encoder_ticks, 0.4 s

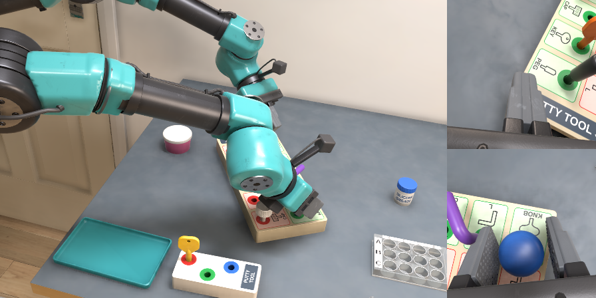R joints -8 70 47 5 29 143, 924 -94 66, 55 39 -74, 58 -81 0, 49. L joints 3 67 47 42 43 91, 888 169 52, 48 -66 -58, -81 -59 0, 0. Camera 763 -773 673, 1 80 -59, 100 1 4
1960,2846,2584,2102,2379,3671,49,2083,2814,2586,2521,2534,3087,0

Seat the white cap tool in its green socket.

1951,2822,2590,2077,2403,3696,43,2084,2818,2585,2518,2534,3089,0
